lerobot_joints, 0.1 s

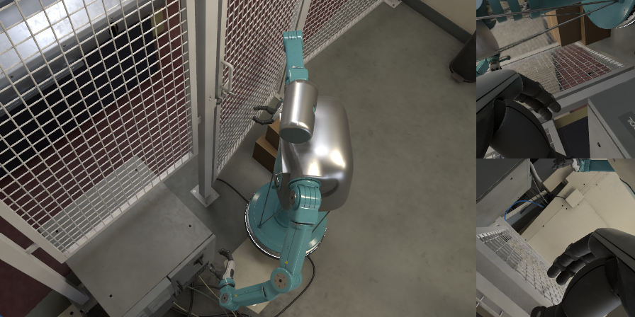R joints 12 88 -102 128 -125 -81 48, 239 -293 834, 100 -7 6, 7 100 0, 40, tips 15 19 124, 21 74 125, 4 75 125. L joints 24 60 -48 61 -29 74 -22, 407 354 643, 68 -57 -46, 64 77 -1, 64, tips 15 -8 125, 21 -86 126, 4 -86 125. Torso joints 207. Camera 440 808 2516, -6 -45 -89, -100 0 7
{"right_j1.pos": 11.5, "right_j2.pos": 87.7, "right_j3.pos": -102.1, "right_j4.pos": 127.5, "right_j5.pos": -125.2, "right_j6.pos": -80.6, "right_j7.pos": 47.9, "right_grip.pos": 42, "right_thumb_x.pos": 15.1, "right_thumb_y.pos": 19.2, "right_thumb_z.pos": 124.4, "right_index_x.pos": 20.9, "right_index_y.pos": 74.0, "right_index_z.pos": 125.4, "right_middle_x.pos": 4.5, "right_middle_y.pos": 74.7, "right_middle_z.pos": 124.9, "left_j1.pos": 24.1, "left_j2.pos": 59.5, "left_j3.pos": -48.2, "left_j4.pos": 60.8, "left_j5.pos": -29.2, "left_j6.pos": 73.8, "left_j7.pos": -22.3, "left_grip.pos": 66, "left_thumb_x.pos": 15.2, "left_thumb_y.pos": -7.6, "left_thumb_z.pos": 124.6, "left_index_x.pos": 21.1, "left_index_y.pos": -86.4, "left_index_z.pos": 125.6, "left_middle_x.pos": 4.2, "left_middle_y.pos": -86.1, "left_middle_z.pos": 125.3, "t1.pos": 206.6}

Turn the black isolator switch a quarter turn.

{"right_j1.pos": 9.4, "right_j2.pos": 87.9, "right_j3.pos": -100.4, "right_j4.pos": 127.7, "right_j5.pos": -126.5, "right_j6.pos": -81.9, "right_j7.pos": 46.9, "right_grip.pos": 42, "right_thumb_x.pos": 15.0, "right_thumb_y.pos": 19.3, "right_thumb_z.pos": 124.4, "right_index_x.pos": 20.9, "right_index_y.pos": 74.4, "right_index_z.pos": 125.3, "right_middle_x.pos": 4.5, "right_middle_y.pos": 74.6, "right_middle_z.pos": 124.9, "left_j1.pos": 22.7, "left_j2.pos": 61.1, "left_j3.pos": -46.3, "left_j4.pos": 63.8, "left_j5.pos": -28.7, "left_j6.pos": 72.9, "left_j7.pos": -22.5, "left_grip.pos": 67, "left_thumb_x.pos": 15.3, "left_thumb_y.pos": -7.3, "left_thumb_z.pos": 124.6, "left_index_x.pos": 21.1, "left_index_y.pos": -86.6, "left_index_z.pos": 125.6, "left_middle_x.pos": 4.2, "left_middle_y.pos": -85.5, "left_middle_z.pos": 125.3, "t1.pos": 181.7}
